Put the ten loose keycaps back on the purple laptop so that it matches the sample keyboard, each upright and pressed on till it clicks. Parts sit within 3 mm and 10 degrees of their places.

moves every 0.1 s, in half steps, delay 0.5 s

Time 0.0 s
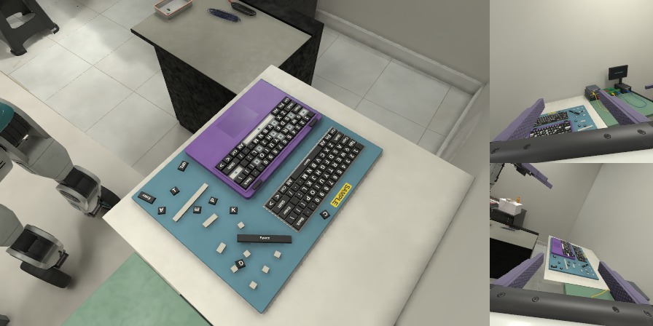C560 R385611283582519555558471424128e286655269 L431570388564516425424498435128e378623477

hold
B504500496
B515500487
B530499475
R505504496 B544499464
L506502495 B554498456
B558498452
L500500497 B557497452
B552498456
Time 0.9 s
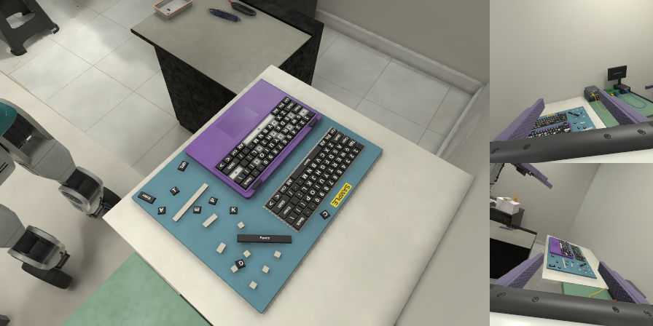C560 R386611279583519552556470422128e287655268 L434569384562516423422498437128e382623475

B544498464
B532499474
B517499485
L497498505
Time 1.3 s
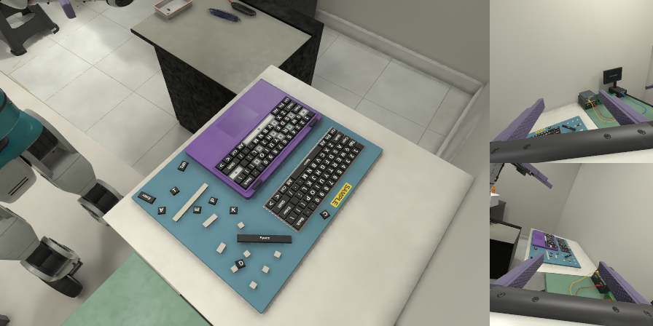C560 R394611261589519542546471416128e294655261 L454570359552516416415498447128e415623455

hold
R500498503
hold
hold
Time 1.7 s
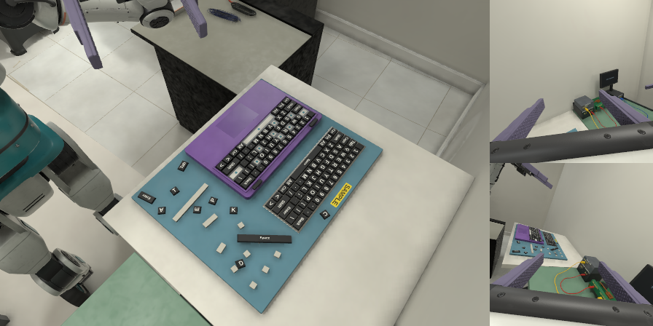C560 R399612242593519532537471412128e300655254 L470570333542517411410498457128e441623433

hold
hold
L506508495500500506460
L512518490500498513460
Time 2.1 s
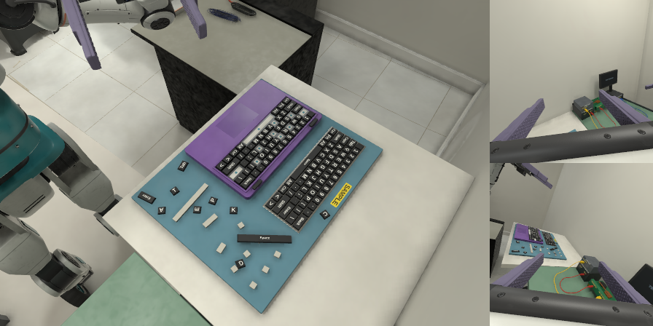C560 R398611242593519532536471411128e300655254 L470569332542516411410498457128e443623431

L518530484503498519460
L524540479504498526460
L529550472505496533460
L528560468506494534460
L524566466509494535460
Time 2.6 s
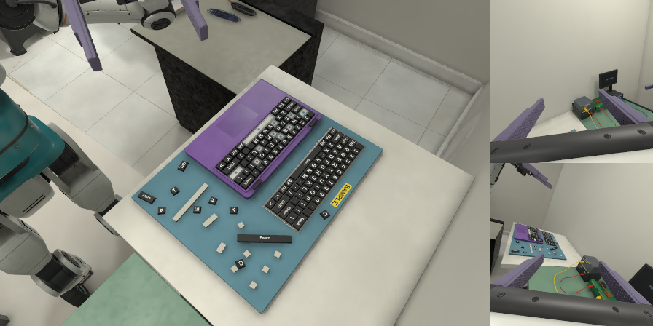C560 R398611241593519532536471411128e300655254 L471570331541517411410497458128e443623431

L522568468510494533475
L521570466510492533500
L518574466513490534500
L514578467516490531500
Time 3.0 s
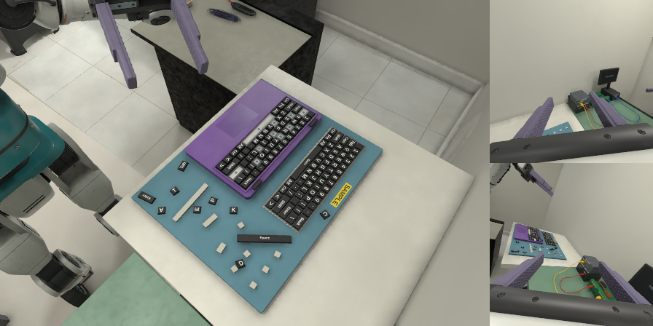C560 R399611241593519532536471411128e300655254 L476579326539527412413480455073e444620432

L511580470518490530500
L508582472518488530500
L507582475521486527500
L506582479524484524500
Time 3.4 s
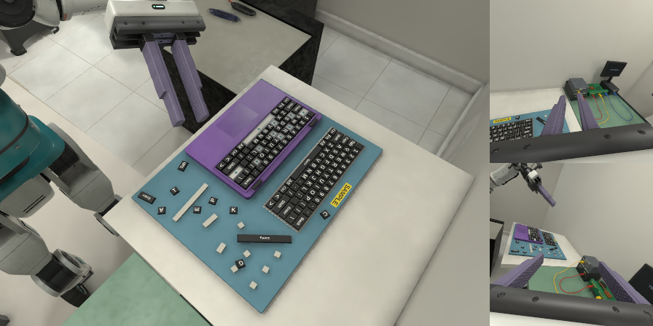C560 R399611241593519531536471411128e300655254 L481594319534543416423462449027e447614431

L504584483524482522500
L505584490524482519500
L505582496526482517500
L507578502527480513500
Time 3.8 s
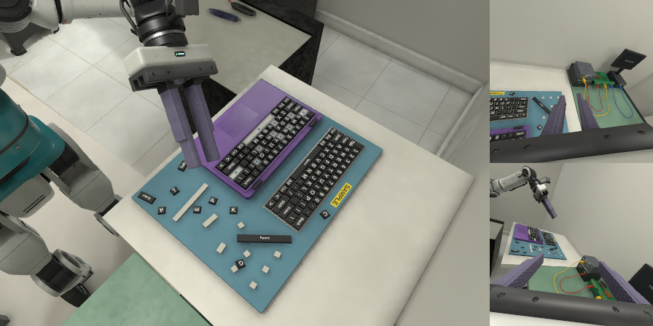C560 R399611241593519531536471411128e300655254 L484611312528560426438453438027e453615422

L509576508529478509500
L512572514529476506500
L514568519528476505500
L518560527527476501500
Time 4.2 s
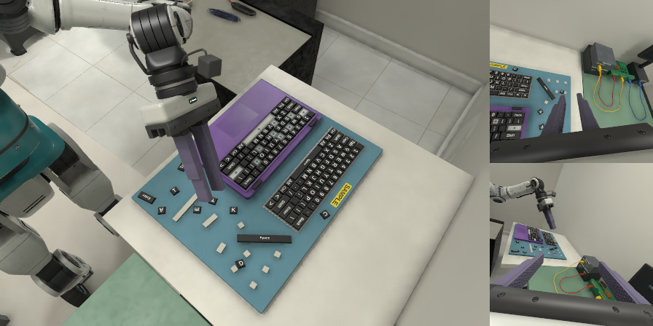C560 R399611241593519531536471411128e300655254 L485630308525577441455456423027e457618410

L519554531527476498500
L519546531526478496500
L521536530523482493500
L517524525518486493500e505490490
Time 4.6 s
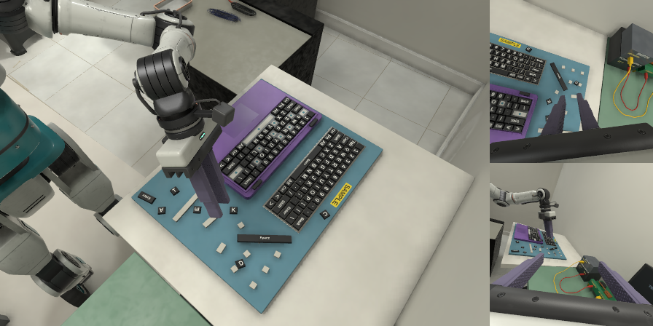C560 R399611241593519531536471411128e300655254 L487647310526589463472471409027e458621400

L513514518512490495500e507484499
L508506509e507486502
L503504503502498499500e504490505
hold
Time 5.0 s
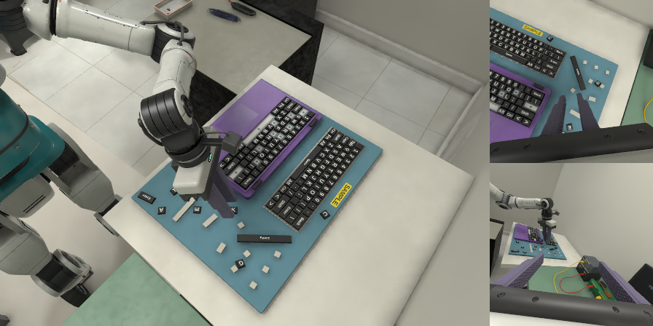C560 R399611241593519532536471411128e300655254 L491659316530594487489490401027e459622394

hold
hold
L497512503500498500500
L495524504500494500500
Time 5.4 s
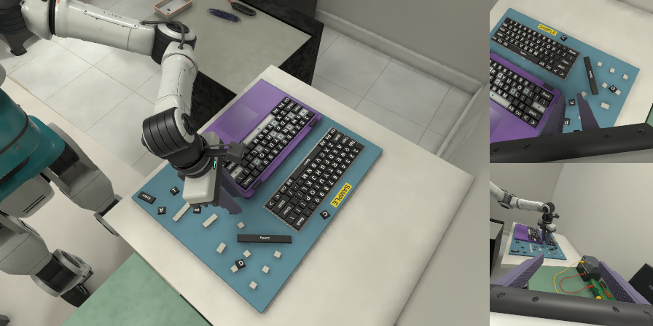C560 R399611241593519532536471411128e300655254 L494663320534594499496500400027e460619393

L497528503
L497524500500498500500
L499524498
L500524500
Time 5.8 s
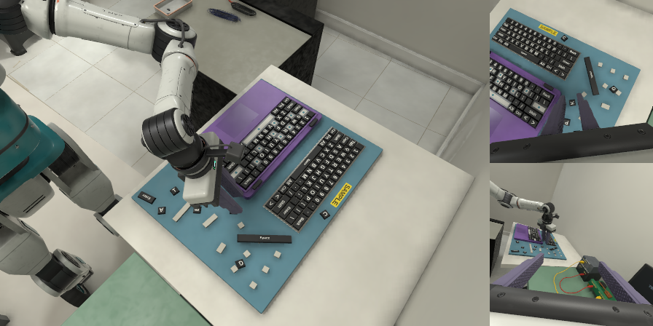C560 R399611241593519532536471411128e300655254 L494663320535594499497500400027e460619393

L500518500
L500512500
L500508500
L500506500
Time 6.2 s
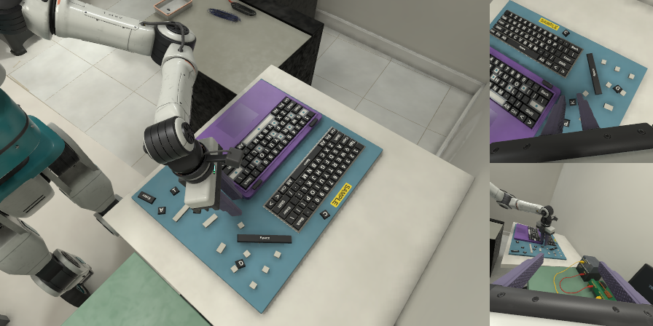C560 R399611241593519532536471411128e300655254 L493668321535594500500500400027e459621393

L500504500
hold
hold
L500500500500500500487
